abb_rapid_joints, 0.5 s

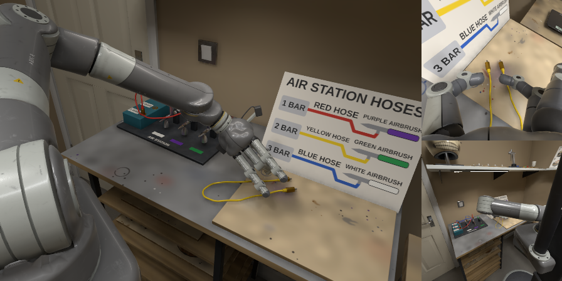R joints -80 76 -63 106 16 27 147, 648 126 976, 54 -57 -62, -63 -76 15, 28, tips 0 -27 158, 30 124 157, 0 24 160, -30 123 158. Torso joints 875. Camera 82 -305 1498, 52 65 -55, 79 -61 3
MoveAbsJ [-80.0,76.1,-63.2,105.7,16.3,27.1,146.5], vmax, fine, tool0;
g_MoveTo 27.9;
Set_thumb [0.0,-26.7,158.0];
Set_index [30.3,124.4,157.1];
Set_middle [0.0,24.5,160.4];
Set_ring [-30.3,123.3,158.3];
Set_torso [874.6];

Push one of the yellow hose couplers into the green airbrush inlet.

MoveAbsJ [-76.2,77.3,-61.0,104.7,18.1,21.7,146.1], vmax, fine, tool0;
g_MoveTo 28.2;
Set_thumb [0.0,-26.7,157.8];
Set_index [30.3,124.3,157.2];
Set_middle [0.0,24.9,159.8];
Set_ring [-30.3,125.6,155.8];
